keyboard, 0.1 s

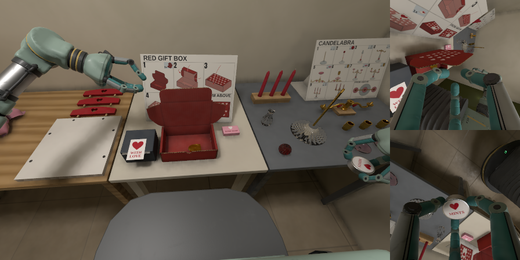R 455 383 209, 2 99 10, -99 4 -13, 47, tips 0 -30 147, 29 17 146, -27 16 146. L -180 286 447, 86 50 9, 38 -76 53, 27, tips 0 22 147, 18 -11 146, -18 -11 146. Base. Camera 561, 0 75 66, 100 0 0

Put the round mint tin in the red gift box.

R> a11 f1 w4 q1 x15
